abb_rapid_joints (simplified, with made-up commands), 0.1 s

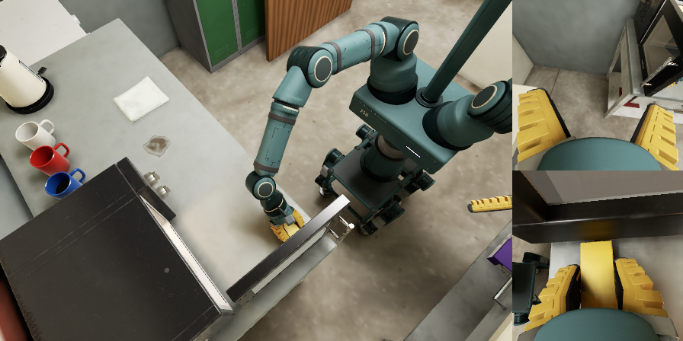R joints 0 68 9 66 16 50 79, 668 25 21, -6 64 -76, 100 9 0, 38. L joints 22 -21 -5 142 80 10 68, 408 349 294, 82 0 -57, 0 -100 0, 87. Torso joints 148. Camera 869 169 950, -24 -36 -90, -77 64 -5
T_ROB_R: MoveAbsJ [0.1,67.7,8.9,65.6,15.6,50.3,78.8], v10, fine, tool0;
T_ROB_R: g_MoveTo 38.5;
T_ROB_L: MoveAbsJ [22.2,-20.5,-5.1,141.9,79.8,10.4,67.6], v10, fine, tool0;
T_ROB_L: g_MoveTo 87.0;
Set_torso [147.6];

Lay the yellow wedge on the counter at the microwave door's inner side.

T_ROB_R: MoveAbsJ [0.2,67.7,8.9,65.8,15.7,50.0,78.7], v10, fine, tool0;
T_ROB_R: g_MoveTo 69.7;
